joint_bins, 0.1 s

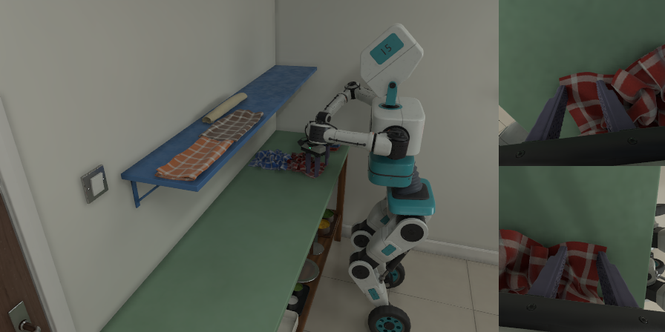R joints 96 55 -111 121 85 -75 -6, 378 -227 14, 0 0 -100, -95 30 0, 47. L joints 94 -4 -107 80 97 -74 -42, 411 -85 14, 0 0 -100, 82 -57 0, 47. Torso joints 294. Base. Camera 207 1810 999, 25 -86 -44, -96 -26 -4

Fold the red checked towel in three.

128 127 128 128 127 128 129 82 128 128 128 128 128 128 128 83 128 128 128 128
